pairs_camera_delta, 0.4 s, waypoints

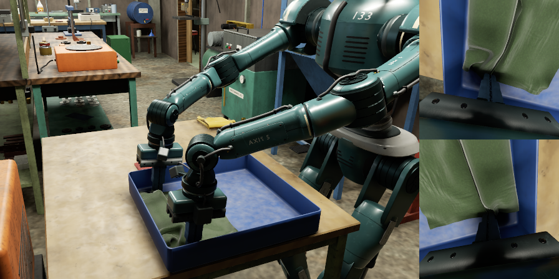R -140 129 1015, -11 94 33, -91 4 -41, 2. L -37 221 792, -11 94 33, 92 -2 39, 2. Base. Camera 518, 2 -93 -37

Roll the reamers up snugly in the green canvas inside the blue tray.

R: position x=-6 y=+0 z=+0 rotation rx=-0.3 ry=-0.6 rz=+1.3 grip=+1 | L: position x=-4 y=+1 z=-3 rotation rx=-0.7 ry=-0.4 rz=+0.8 grip=+1 | base forward=+0 left=+0 turn_left=+0.0
